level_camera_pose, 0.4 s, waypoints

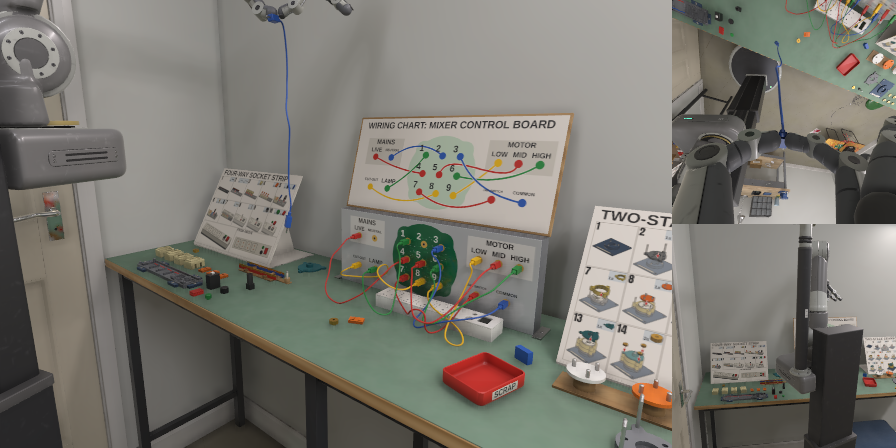R -107 -201 886, -9 94 -33, 92 -5 -40, 4, tips 0 -16 159, 30 125 157, 0 11 160, -30 116 165. Base. Camera 416, 0 22 98, 100 1 0
R473450472491594467592495460004t500500500i500500500m500500500r500500500 B500500500

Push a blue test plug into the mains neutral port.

R480450467506597474600494502000t500515490i500501499m500479486r500505495
